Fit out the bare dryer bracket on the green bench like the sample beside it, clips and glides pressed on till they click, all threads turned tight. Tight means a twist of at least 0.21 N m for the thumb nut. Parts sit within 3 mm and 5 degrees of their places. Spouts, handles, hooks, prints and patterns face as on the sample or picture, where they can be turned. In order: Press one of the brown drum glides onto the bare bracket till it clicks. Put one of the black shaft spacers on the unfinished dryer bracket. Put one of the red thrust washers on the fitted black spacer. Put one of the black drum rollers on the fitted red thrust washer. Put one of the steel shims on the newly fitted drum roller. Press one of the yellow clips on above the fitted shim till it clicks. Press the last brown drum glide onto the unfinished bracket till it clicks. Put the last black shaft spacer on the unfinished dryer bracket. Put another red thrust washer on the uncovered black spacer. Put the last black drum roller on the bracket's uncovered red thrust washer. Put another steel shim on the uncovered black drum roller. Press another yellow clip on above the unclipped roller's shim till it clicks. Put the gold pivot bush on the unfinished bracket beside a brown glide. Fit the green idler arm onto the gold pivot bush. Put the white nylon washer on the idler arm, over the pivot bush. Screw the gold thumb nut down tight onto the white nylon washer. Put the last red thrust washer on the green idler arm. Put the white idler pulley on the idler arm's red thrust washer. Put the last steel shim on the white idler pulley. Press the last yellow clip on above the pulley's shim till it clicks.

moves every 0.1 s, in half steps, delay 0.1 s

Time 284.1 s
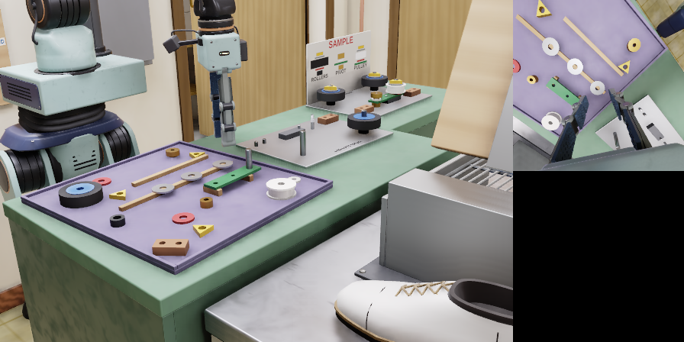C521 R479586520502600501469500595049e425456559

R497516499
hold
hold
hold
R500518500
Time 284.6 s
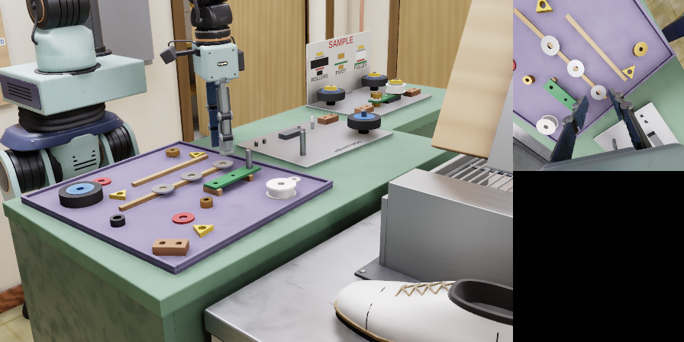C521 R479589520502600500466500594049e426458556

R500534500
R500536500
R500526500
R500514500
R500508500
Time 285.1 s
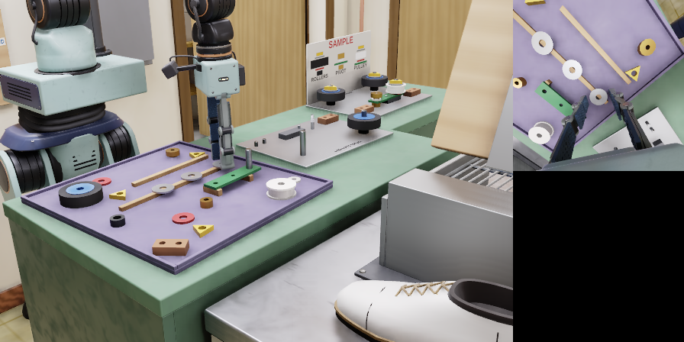C521 R479596520501600501466500594049e429461554

hold
R500502500
R500500500500500500483
hold
R500500500
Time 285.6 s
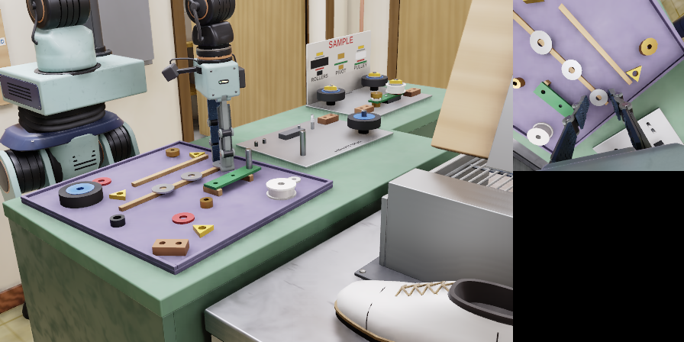C521 R479597520502600500466500594042e429461553

hold
hold
hold
R500480500
R504456502500504500500
R521432515500514500500
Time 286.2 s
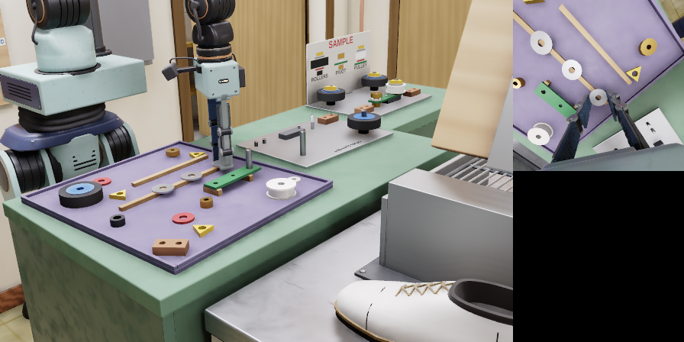C521 R479595520502600500466500594036e429461554

R544426529501522502500
R568444542501524502500e523492542
R585474554500524500500
R593494560500526500500
R593500560500526500500
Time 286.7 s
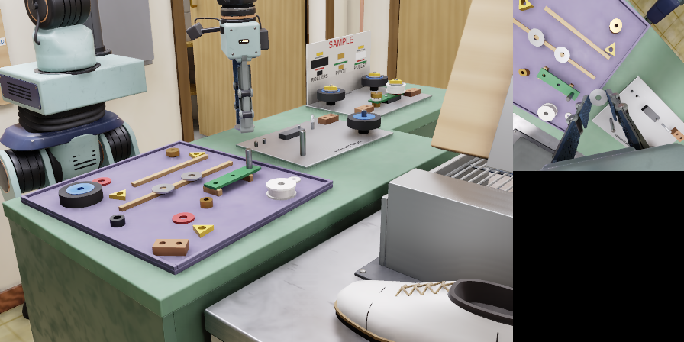C521 R492581529501600500484500599036e431457564

R595500559500524500500
R596500561500524500500
R593500560499524498500
R591500559501524497500
R593500560501526497500
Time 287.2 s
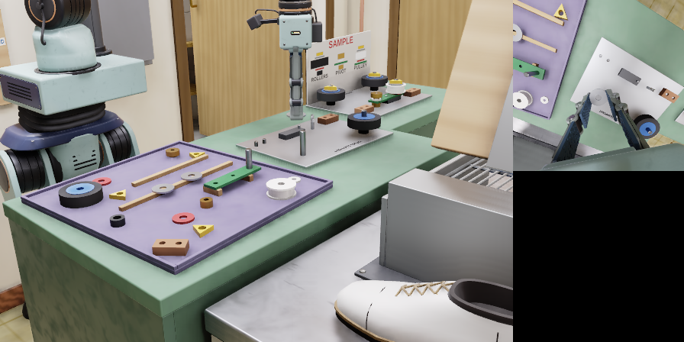C521 R518581545500600500508500600036e447466571

R595502559500526500500
R593502560500524500500
R591500559501524497500
R582502553501524497500
R569508544499524498500
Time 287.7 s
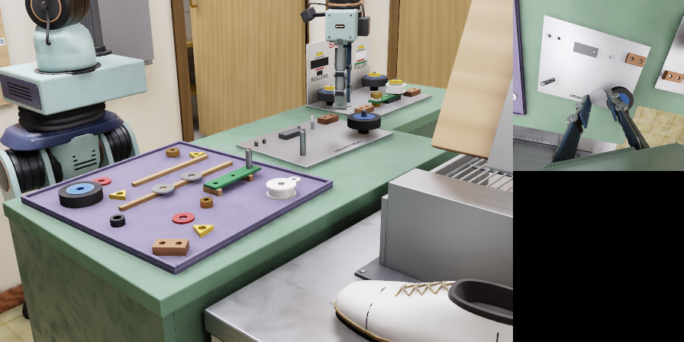C521 R543581562500600500531500595036e462482579

R548518529499520498500
R526522515501514497500
R509514504
hold
R500500500500500500500
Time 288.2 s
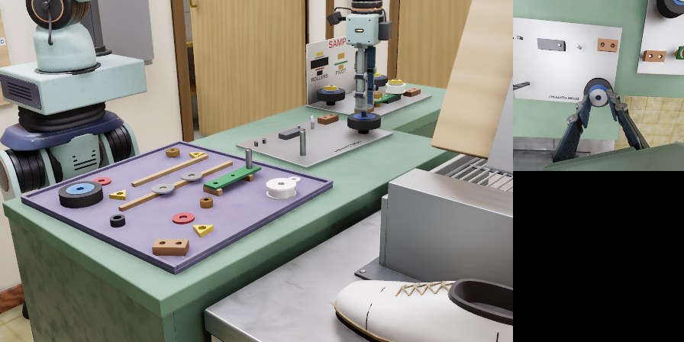C521 R554585568500600500546500589036e469495583

hold
hold
R500504500
R500508500
R500510500
R500512500
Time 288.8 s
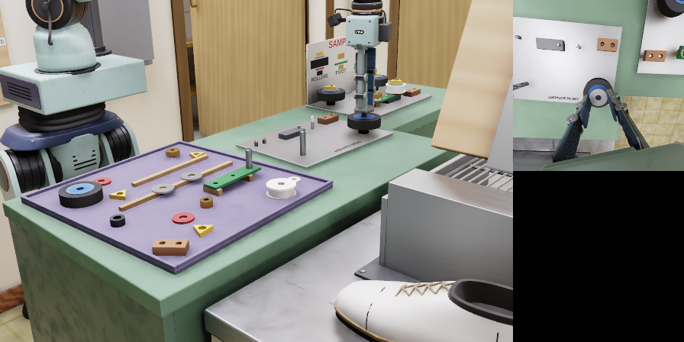C521 R554585568500600500546500589036e470495583

R500512500
R500512500
R500510500
R498510501
hold
